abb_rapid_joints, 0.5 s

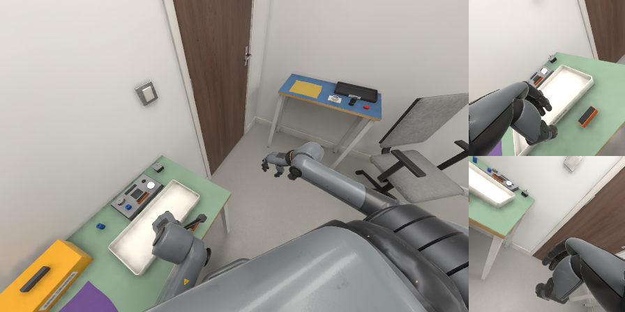R joints -22 56 -6 125 48 -48 -1, 433 -334 132, 0 -1 -100, 90 44 0, 37, tips 17 20 123, 26 74 125, 6 74 125, -13 40 66. L joints -21 19 -50 127 -38 -88 71, 344 115 128, -1 0 -100, -89 -46 1, 29, tips 17 -24 124, 26 -69 125, 6 -70 124, -13 -41 67. Torso joints 770. Base. Camera 123 -28 739, 59 -23 -78, -36 -93 0
T_ROB_R: MoveAbsJ [-22.5,56.5,-6.4,124.5,48.2,-47.8,-1.1], vmax, fine, tool0;
T_ROB_R: g_MoveTo 37.1;
T_ROB_R: Set_thumb [16.7,20.2,123.3];
T_ROB_R: Set_index [26.0,73.9,125.1];
T_ROB_R: Set_middle [5.6,73.8,124.5];
T_ROB_R: Set_ring [-13.1,40.5,66.2];
T_ROB_L: MoveAbsJ [-21.0,18.5,-50.3,126.8,-38.2,-87.9,71.1], vmax, fine, tool0;
T_ROB_L: g_MoveTo 28.9;
T_ROB_L: Set_thumb [17.1,-24.1,123.7];
T_ROB_L: Set_index [25.5,-69.2,124.6];
T_ROB_L: Set_middle [5.6,-69.7,124.2];
T_ROB_L: Set_ring [-13.1,-40.6,66.7];
Set_torso [769.9];
Set_base [0.0,0.0,0.0];

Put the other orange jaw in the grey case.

T_ROB_R: MoveAbsJ [-23.0,56.5,-6.1,125.1,48.0,-47.7,-1.0], vmax, fine, tool0;
T_ROB_R: g_MoveTo 37.2;
T_ROB_R: Set_thumb [16.7,20.3,123.3];
T_ROB_R: Set_index [26.4,73.9,125.1];
T_ROB_R: Set_ring [-13.2,40.3,66.2];
T_ROB_L: MoveAbsJ [-21.5,18.8,-50.5,127.1,-38.6,-87.7,71.3], vmax, fine, tool0;
T_ROB_L: g_MoveTo 28.2;
T_ROB_L: Set_thumb [17.1,-24.8,123.3];
T_ROB_L: Set_index [25.7,-69.0,124.1];
T_ROB_L: Set_middle [5.6,-69.3,124.7];
T_ROB_L: Set_ring [-13.0,-40.6,66.6];
Set_base [50.6,-0.8,-1.8];
